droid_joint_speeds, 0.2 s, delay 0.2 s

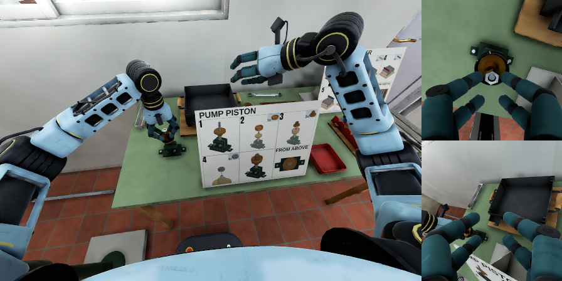R joints 52 47 -24 117 -106 78 -52, 534 -138 1141, 58 57 -58, 37 -82 -44, 30, tips 19 -23 131, 19 23 131, -19 23 131, -19 -23 131. L joints 71 31 -65 94 74 -105 163, 495 124 950, 0 0 -100, 27 -96 0, 23, tips 19 20 131, 19 -20 131, -19 -18 130, -19 18 130. Torso joints 681. Base. Camera 126 -8 1374, 60 -6 -80, -10 -99 0

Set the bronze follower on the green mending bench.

[0.00, 0.00, 0.00, 0.00, 0.00, 0.00, 0.00, 0.72, 0.000, 0.000, 0.000, 0.000, 0.000, 0.000, 0.000, 0.000, 0.000, 0.000, 0.000, 0.000, 0.07, 0.11, -0.08, -0.02, 0.07, 0.07, -2.27, 0.78, 0.000, 0.000, 0.000, 0.000, 0.000, 0.000, 0.000, 0.000, 0.000, 0.000, 0.000, 0.000, 0.000, 0.000, 0.000, 0.00]
